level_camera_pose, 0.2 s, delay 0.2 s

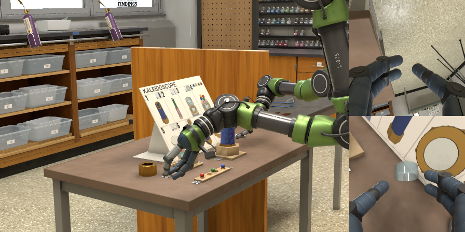R 236 486 2180, -74 67 -5, -30 -27 91, 52, tips 0 -35 145, 12 34 147, -12 34 146. L -20 448 1502, -54 84 9, -60 -31 -74, 14, tips 0 17 145, 12 -14 147, -12 -15 147. Base. Camera 540, 0 19 98, 100 2 0
R559622795426567495470473591052t500500500i500500500m500500500 L495612625446584509440469426014t500500500i500500500m500500500 B500500500

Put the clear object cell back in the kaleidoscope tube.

R553627795425566496470472591052t500499500 Lt500499499
